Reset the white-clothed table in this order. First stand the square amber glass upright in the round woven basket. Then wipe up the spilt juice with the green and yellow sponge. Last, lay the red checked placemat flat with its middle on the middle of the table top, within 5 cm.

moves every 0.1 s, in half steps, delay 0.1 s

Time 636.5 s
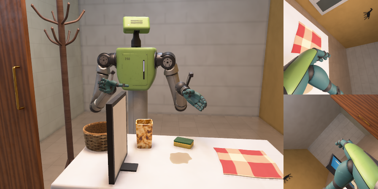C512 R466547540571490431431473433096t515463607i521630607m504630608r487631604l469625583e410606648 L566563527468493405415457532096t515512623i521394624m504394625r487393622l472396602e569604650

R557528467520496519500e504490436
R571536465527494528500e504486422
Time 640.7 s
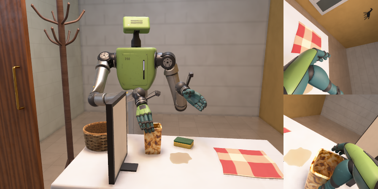C512 R512602515529593477500476403096t515488622i521608622m504611622r488612619l472608600e424579591 L566563526468493405415457532096t515512623i521394624m504394625r487393622l472396602e569604650

hold
R500500500
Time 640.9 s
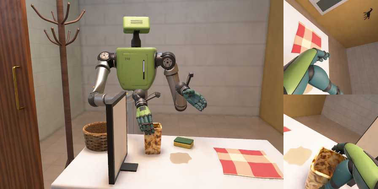C512 R512604515529593477500476403096t515484620i521610622m504611623r488611619l472608600e424580591 L566563526468493405415457532096t515512623i521394624m504394625r487393622l472396602e569604650

hold
Rt500502501i500498501m500497501r500497502l500495503
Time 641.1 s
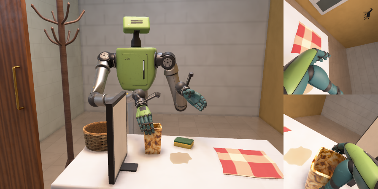C512 R512604515529593477500476403096t515483620i521610621m504611623r488611619l472608600e424580591 L566563526468493405415457532096t515512623i521394624m504394625r487393622l472396602e569604650

Rt500504502i500496502m500495502r500494502l500493504
Rr500494502
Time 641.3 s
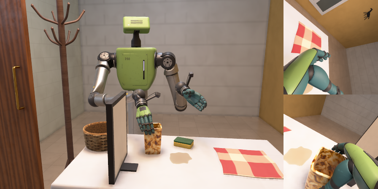C512 R512604515529593477500476403096t515483620i521610622m504610623r488611620l472607600e424580591 L566563526468493405415457532096t515512623i521394624m504394625r487393622l472396602e569604650

Rt500503502i500497502m500496501r500494501l499496502
Ri500497502m500496501r500494500l499495503
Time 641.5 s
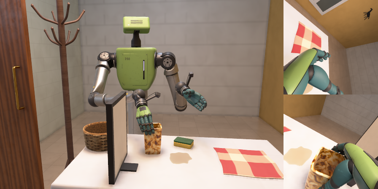C512 R512604515529593477500476403096t515486622i521607623m504607625r488606621l473599605e424580591 L566563526468493405415457532096t515512623i521394624m504394625r487393622l472396602e569604650

Rt500498499m500494501r500495500l499494503
Ri501500500m500494500r500495500l500495502
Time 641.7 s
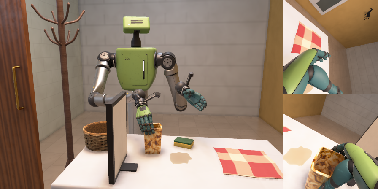C512 R512604515529593477500476403096t515486622i521607624m504605625r488603622l473596607e424580591 L566563527468493405415457532096t515512623i521394624m504394625r487393622l472396602e569604650

Rr500495500
Ri500501500m500496500r500495500l500496501
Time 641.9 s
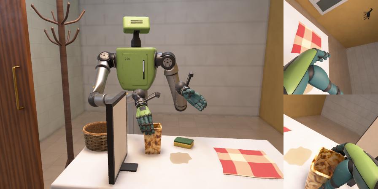C512 R512604515529593477500476403096t515485622i521606624m504601626r488600621l472592608e424580591 L566563526468493405415457532096t515512623i521394624m504394625r487393622l472396602e569604650

Rm500495500r500495500l500494501
Rm500495500r500495500l500494500
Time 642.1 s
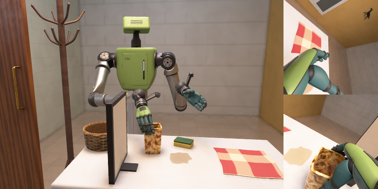C512 R512604515529593477500476403096t515484621i522607624m504598625r488596621l473590609e424580591 L566563526468493405415457532096t515512623i521394624m504394625r487393622l472396602e569604650

Rm500495500r500495500l500495500
Rm500495500r500495500l500496500
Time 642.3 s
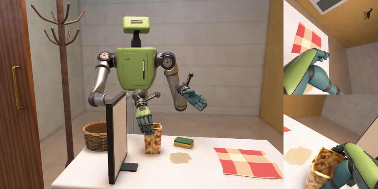C512 R512604515529593477500476403096t515484621i521607624m504595625r488594621l473585609e424580591 L566563526468493405415457532096t515512623i521394624m504394625r487393622l472396602e569604650

Rm500495500r500495500l500495500
Rm500495500r500495500l500495500
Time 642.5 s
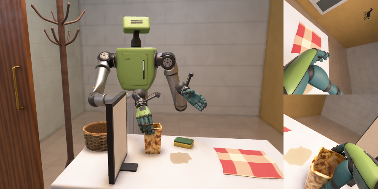C512 R512604515529593477500476403096t515484621i521607624m504592625r488591621l472583609e424580591 L566563526468493405415457532096t515512623i521394624m504394625r487393622l472396602e569604650

Rt500507502i500496501m500499500r500504500l500513498
Rt500520504i500490503m500497500r500506500
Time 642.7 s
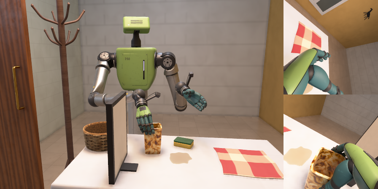C512 R512604515529593477500476403096t515484621i521606624m504591625r488589621l473580609e424580591 L566563526468493405415457532096t515512623i521394624m504394625r487393622l472396602e569604650

R500500500t501531505i500485504m500493500r500505500
Rt501530503i499483504m500491499
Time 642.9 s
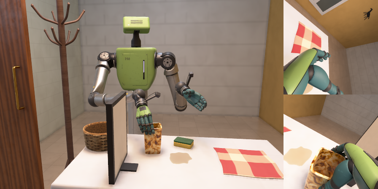C512 R512604515529593477500476403094t515488622i521604625m504590625r488592622l472592608e424580591 L566563527468493405415457532096t515512623i521394624m504394625r487393622l472396602e569604650

Rt501533504i499479503m500484498r500495500l500499500
Rt501536504i499478502l500494502
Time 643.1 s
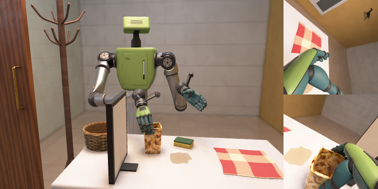C512 R512604515529593477500476403092t515489623i521603625m504590625r488594621l472594607e424580591 L566563527468493405415457532096t515512623i521394624m504394625r487393622l472396602e569604650

Ri500480502
Ri500484502r500495500
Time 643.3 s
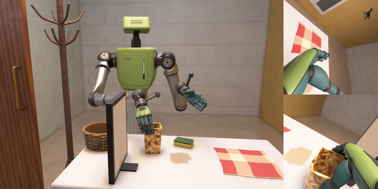C512 R512604515529593477500476403090t515490623i521599626m504590625r488590621l472592608e424580591 L566563527468493405415457532096t515512623i521394624m504394625r487393622l472396602e569604650

R502498500
R502488500m501482498e499492492
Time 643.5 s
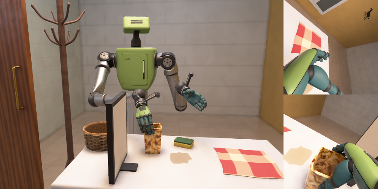C512 R512604515529593477500476403089t515491624i521599625m504591626r488590621l472589609e424580591 L566563526468493405415457532096t515512623i521394624m504394625r487393622l472396602e569604650

R502474500e498486488
R502446500e500480484
